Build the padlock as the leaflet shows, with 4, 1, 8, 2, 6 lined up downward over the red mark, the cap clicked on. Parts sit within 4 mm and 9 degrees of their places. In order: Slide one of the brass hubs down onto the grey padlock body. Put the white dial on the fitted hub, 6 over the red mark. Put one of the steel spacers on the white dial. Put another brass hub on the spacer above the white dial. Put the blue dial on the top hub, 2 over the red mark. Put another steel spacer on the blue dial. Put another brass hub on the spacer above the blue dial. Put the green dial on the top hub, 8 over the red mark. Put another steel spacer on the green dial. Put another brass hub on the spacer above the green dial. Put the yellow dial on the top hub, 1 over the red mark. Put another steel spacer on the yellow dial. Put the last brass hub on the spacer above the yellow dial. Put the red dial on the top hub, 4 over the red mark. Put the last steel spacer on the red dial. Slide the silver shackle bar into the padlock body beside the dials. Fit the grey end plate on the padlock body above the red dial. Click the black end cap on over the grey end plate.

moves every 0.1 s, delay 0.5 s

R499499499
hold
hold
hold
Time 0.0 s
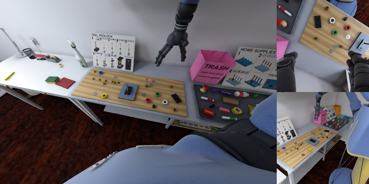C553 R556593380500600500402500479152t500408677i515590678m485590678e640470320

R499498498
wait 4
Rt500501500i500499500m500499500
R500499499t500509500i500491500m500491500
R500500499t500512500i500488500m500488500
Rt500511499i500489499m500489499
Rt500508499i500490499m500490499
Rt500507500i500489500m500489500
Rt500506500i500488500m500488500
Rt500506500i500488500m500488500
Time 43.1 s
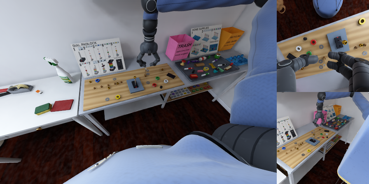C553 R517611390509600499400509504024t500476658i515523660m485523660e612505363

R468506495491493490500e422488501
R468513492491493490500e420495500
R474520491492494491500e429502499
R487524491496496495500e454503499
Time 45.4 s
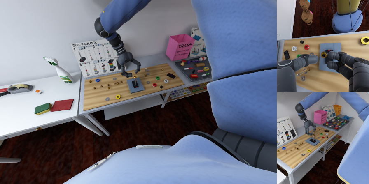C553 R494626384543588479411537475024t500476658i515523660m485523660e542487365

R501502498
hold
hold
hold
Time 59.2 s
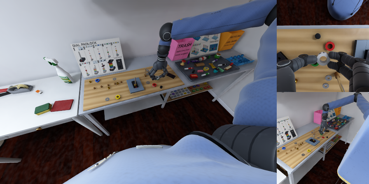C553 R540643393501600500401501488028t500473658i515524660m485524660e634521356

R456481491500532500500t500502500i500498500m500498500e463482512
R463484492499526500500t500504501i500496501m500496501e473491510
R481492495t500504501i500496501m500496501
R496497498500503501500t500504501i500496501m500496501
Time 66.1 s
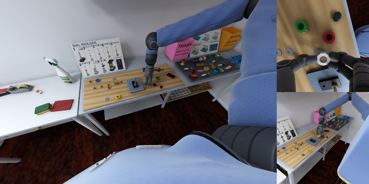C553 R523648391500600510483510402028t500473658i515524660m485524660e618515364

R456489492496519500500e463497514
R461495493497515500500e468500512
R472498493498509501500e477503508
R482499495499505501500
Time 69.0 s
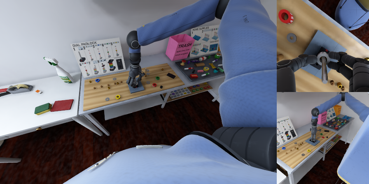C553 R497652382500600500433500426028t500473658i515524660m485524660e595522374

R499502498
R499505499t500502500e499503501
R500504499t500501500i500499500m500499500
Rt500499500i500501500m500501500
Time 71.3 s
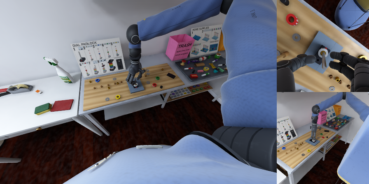C553 R497638382499600500433500426034t500471658i515528660m485528660e597512371

R541513517500493500500t500499501e534510490
R537525515500493500500e527517494
R529536512500493499500e521522499
R523541510500493499500e515525502
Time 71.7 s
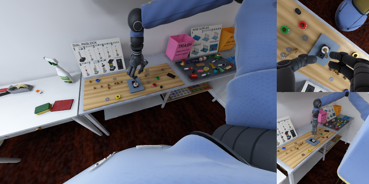C553 R503627385500600501435500424031t500473658i515526660m485526659e605507367

R518539507501494499500e510524503
R514534505501495500500e510522502
R509524503e506517502
R505515501e505511501
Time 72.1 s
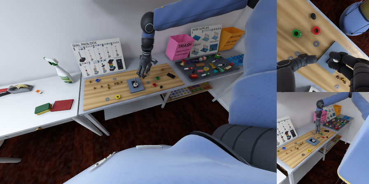C553 R518637392499600500444499417032t500472659i515526660m485526660e616512364

R502507499
hold
hold
hold
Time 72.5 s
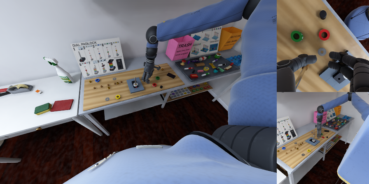C553 R525652395500600500450500413032t500472659i515526660m485526660e619521365

hold
hold
hold
R498505500
R497511500
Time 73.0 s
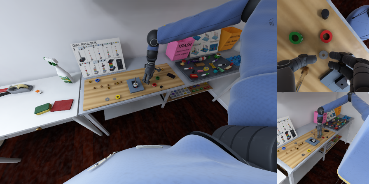C553 R526654395500600500450500414032t500472659i515526660m485526660e620522365

R498514499
R499512499
R499508499
R499505499
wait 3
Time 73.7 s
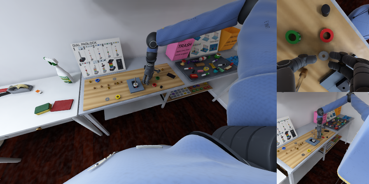C553 R525658395500600500450500414032t500472659i515526660m485526660e618525366

Ri500501500
Rm500501500
hold
Ri500501501
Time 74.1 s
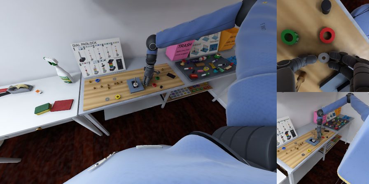C553 R525661396500600500450500414032t500472658i515526660m485527660e618526367

Rt500500501
Rt500504501i500497501m500496501
Rt500505500i500495500
Rm500495500
Rt500504500i500495500m500494500
Ri500495500
Rt500502500i500495500m500495500
Rt500499499i500500499m500499499
Rt500501498i500498498m500498498
R500499499
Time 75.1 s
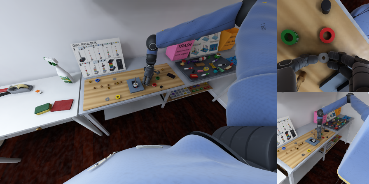C553 R525661395500600500450500414023t500477658i515522660m485522660e618526367

R500494499t500503499i500497499m500497499
R499486499
R494473498t500502500i500498500m500498500e499486497
R490462495e497479496
R485454493t500502499e494475496
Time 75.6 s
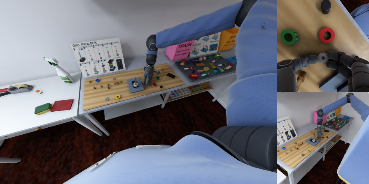C553 R525661395500600500450500414022t500476658i515520660m485521660e618526367

R481452493e491476497
R476454492t500503499i500498499m500497499e486477499
R471459489i500497499e481478501
R463469486t500504499e473481505
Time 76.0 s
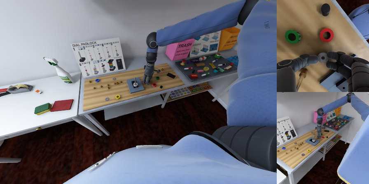C553 R524653395499600500450500414021t500476659i515520660m485520660e618520365

R457478485
R457489485t500503498i500498499
R462495486
R472498489
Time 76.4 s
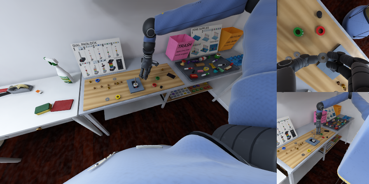C553 R516635392499600501450500414021t500476659i515520660m485520660e613510364

R482498492
R491498496
hold
hold
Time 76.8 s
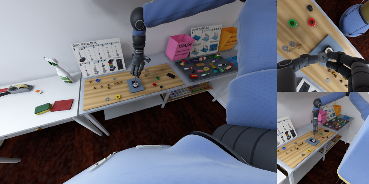C553 R499627387500600501450500414021t500476659i515520660m485520660e599506369

hold
hold
R499499498
hold
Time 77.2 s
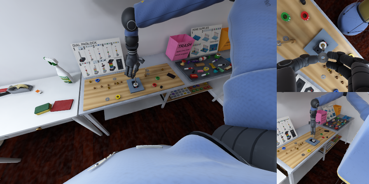C553 R493627384500600500450500414021t500476659i515520660m485520660e595506370

hold
hold
hold
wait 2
R505503496e505501499
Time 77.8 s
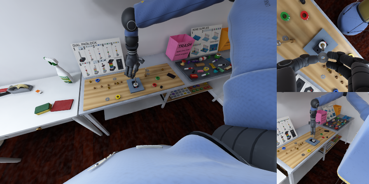C553 R493627384500600500450500414021t500476659i515520660m485520660e595506370

R510507494
R509509494
R505509496
R502508498
R500506498
R500503498
hold
Rt500502499
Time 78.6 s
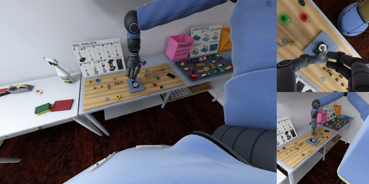C553 R496631382500600500450500414021t500476659i515520660m485520660e597508370

R499499499
R499501499
R499508499
R499517499
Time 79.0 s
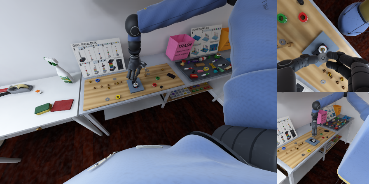C553 R497633382500600500450500414020t500476658i515518659m485520661e598509370

R499526499e496518507
R499531499e496519507
R499530499
R500524498
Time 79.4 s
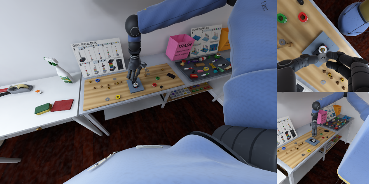C553 R496635382500600500450500414020t500476658i515518659m485520661e597510371

R500516498
R499509499m500498499
R499503499t500501500m500499500
Rt500499500i500501500m500501500
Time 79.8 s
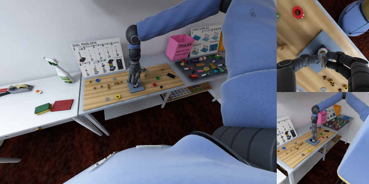C553 R496647382500600500450500414020t500477658i515518659m485520661e595517373

Rt500497500i500503500m500503500
Rt500496500i500504500m500505500
Ri500504500
hold
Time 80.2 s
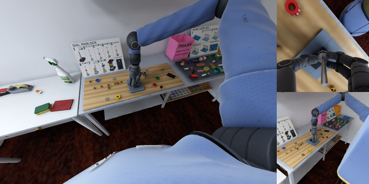C553 R496652382500600500450500414020t500477658i515518659m485520660e595520374

Ri500503500m500502500
hold
hold
Rt500501500m500500499
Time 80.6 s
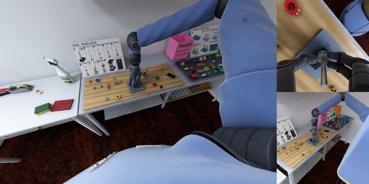C553 R497652382500600500450500414027t500473658i515522659m485524661e595520374

R499499499
Ri500501501
R499497499
R499489499
R499479499
R499465499e505480493
R500456498t500504500i500496499m500496500e506473490
R499454498t500501500i500498499m500499500e506472489
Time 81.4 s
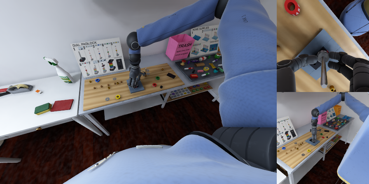C553 R496652382500600500450500414029t500474658i515525660m485525660e595520374

R496461499t500502499i500497499m500498500
R486477499499499499500t500499500i500500501
R475494498t500501500i500499500m500499500
R462508498500498499500t500502501i500498501m500498501
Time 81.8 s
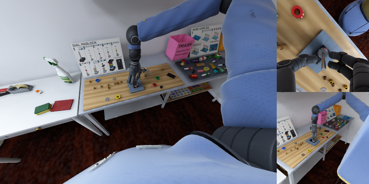C553 R496639382499600501450500414028t500474658i515525660m485525660e597512371

R454516497500497500500t500501500i500499500m500499500e456510514
R451520496500497500500t500501500i500499500m500499500e452514514
R450520496501497501500m500499500e451515512
R449521496501496501500e451517510
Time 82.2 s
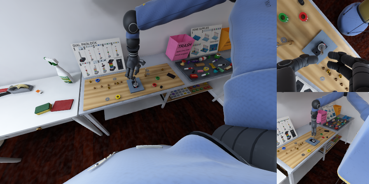C553 R491629382500600500451500413025t500476658i515523660m485523660e592506371

R449521496501496501500e450517508
R450521496500496500500e449518506
R451520497501497501500e452518504
R455519497501498501500
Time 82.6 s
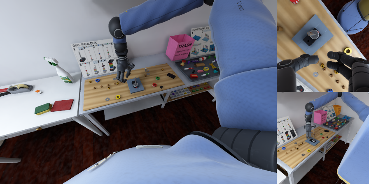C553 R472637381500600500454500411022t500477658i515521660m485522660e572511376

R462517497501498501500
R473513497
R483510498
R493504499
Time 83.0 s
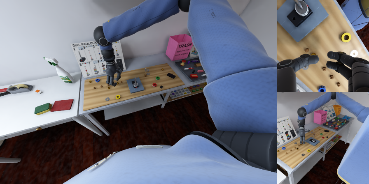C553 R451646380501600500459500409021t500477658i515521660m485521660e550517378

hold
hold
hold
R499500499
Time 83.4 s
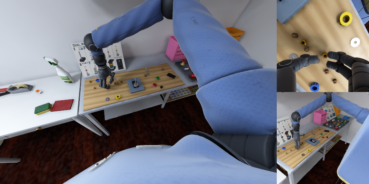C553 R439653379500600500461500408021t500477658i515521660m485521660e539523379

hold
hold
hold
R500505497
R500511496
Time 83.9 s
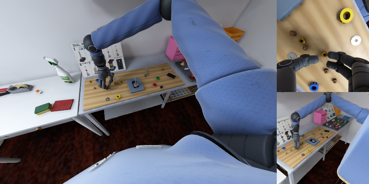C553 R439653379500600500461500408021t500477658i515521660m485521660e538523379

R499515497
R499514498
R499511499
R499507499
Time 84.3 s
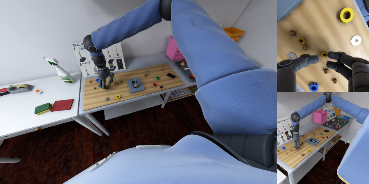C553 R439654379500600500461500408021t500477658i515521660m485521660e538524379

hold
hold
Rt500505500i500495500m500495500
hold
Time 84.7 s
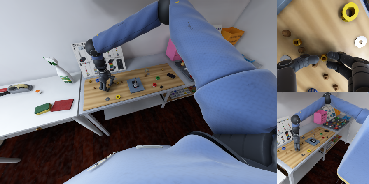C553 R439660379500600500461500408021t500477658i515521660m485521660e537528380

hold
Rt500503500i500495500m500495500
Rm500495500
Rt500503500i500495500m500495500
Rt500499500i500501500m500495500
